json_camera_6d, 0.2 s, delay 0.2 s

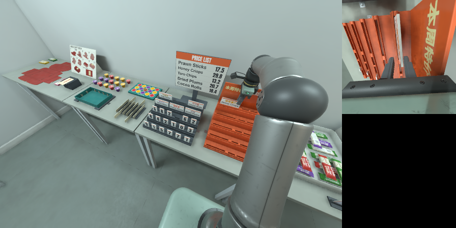R 402 -76 671, 3 63 78, 42 -72 56, 22. Base. Camera 684, 0 -68 -73
{"arm": {"position": [0.402, -0.076, 0.671], "rotation": [-0.908, -0.307, 0.284, 0.417, -0.716, 0.559], "gripper": 0.022}, "base": [0.000, 0.000, 0.000]}

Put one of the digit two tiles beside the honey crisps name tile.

{"arm": {"position": [0.397, -0.087, 0.660], "rotation": [-0.908, -0.308, 0.284, 0.418, -0.715, 0.560], "gripper": 0.022}, "base": [0.000, 0.000, 0.000]}
